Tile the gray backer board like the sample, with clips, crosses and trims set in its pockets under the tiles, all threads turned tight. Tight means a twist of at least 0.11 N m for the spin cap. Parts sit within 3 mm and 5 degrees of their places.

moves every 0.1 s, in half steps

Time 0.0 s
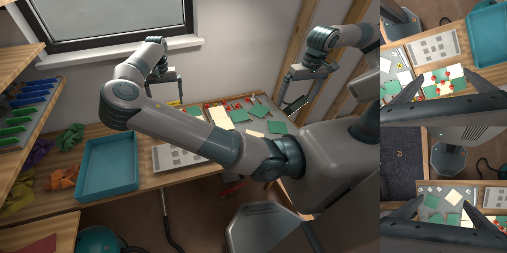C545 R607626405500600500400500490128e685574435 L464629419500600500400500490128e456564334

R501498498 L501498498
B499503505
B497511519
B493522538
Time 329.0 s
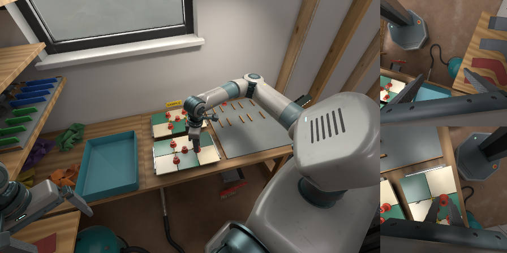C545 R498678387500600500485500401026e568620435 L407629284500600500424500435128e435561204

R503516493500498500500
hold
hold
hold
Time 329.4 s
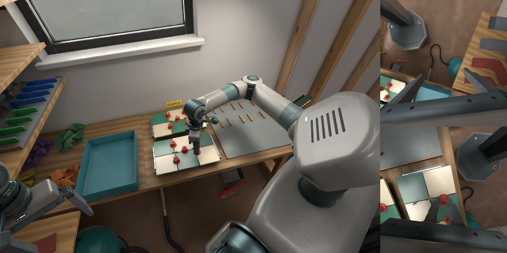C545 R498680386500600500486500401026e567622434 L408629284500600500424500435128e435561204

hold
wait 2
R503498503
hold
hold
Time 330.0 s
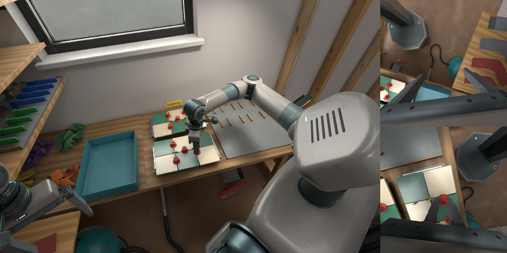C545 R498680387500600500486500401026e567622434 L407629284500600500424500435128e435561203

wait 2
R502504500
R502512500
R502526500
R502536500
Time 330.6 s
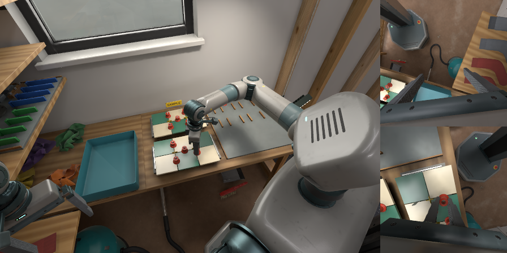C545 R498682387500600500486500401026e568623434 L407629284500600500424500435128e435561203

R502532500
R502524500500500500510
R502510500500500502509
hold
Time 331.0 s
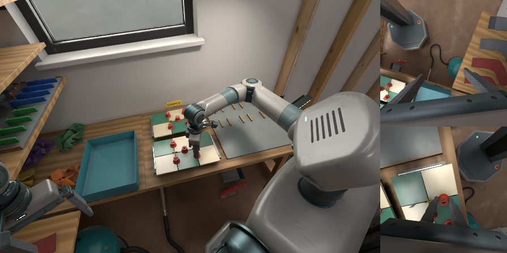C545 R498687387500600500486500401035e568626434 L407629284500600500424500435128e435561203

hold
R502498501500500500500
hold
hold
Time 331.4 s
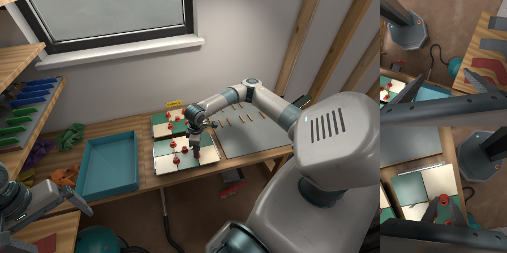C545 R498687387500600500486500401035e568626434 L408629284500600500424500435128e435561203

hold
hold
R502504500
R501508498
R501510498
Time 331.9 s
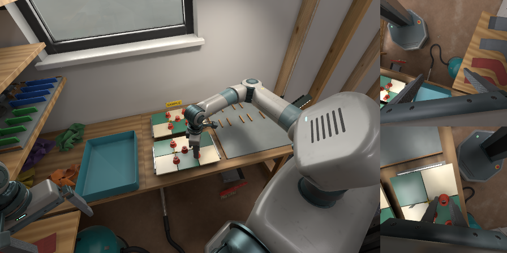C545 R498688387500600500486500401035e568626434 L408629284500600500424500435128e435561203

hold
hold
hold
R504498499500500500489
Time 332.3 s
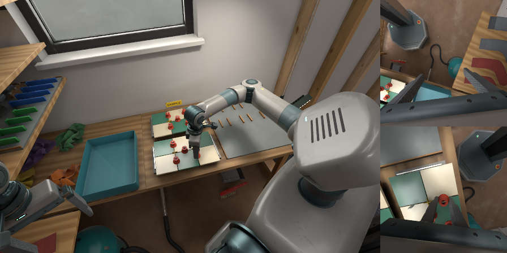C545 R498688387500600500486500401032e568627434 L407629284500600500424500435128e435561203

hold
hold
hold
R502498500500524500497
R502498500500566500500
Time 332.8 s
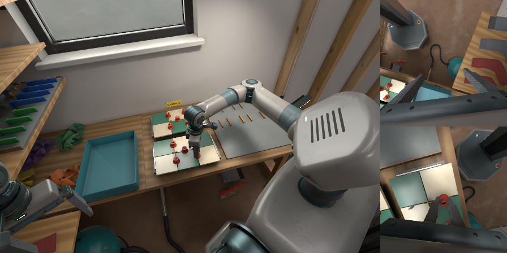C545 R498688387500600500480500402026e568627434 L407629284500600500424500435128e435561203

R502500500500606500500
R502500500500632500500
R502500500499640502500
R502498500499644502500e502508500
